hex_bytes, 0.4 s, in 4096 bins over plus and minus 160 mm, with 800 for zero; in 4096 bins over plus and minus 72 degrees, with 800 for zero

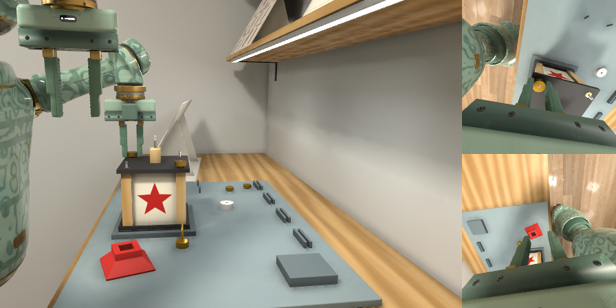R -201 31 478, 0 100 0, -96 0 -26, 35. L -228 154 836, 0 100 0, 98 0 18, 22. Base. Camera 322, 0 18 98, 100 -2 0

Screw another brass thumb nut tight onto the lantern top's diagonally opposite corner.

800800800800800800AE37F78048017FF7F4CE5FFF800800800
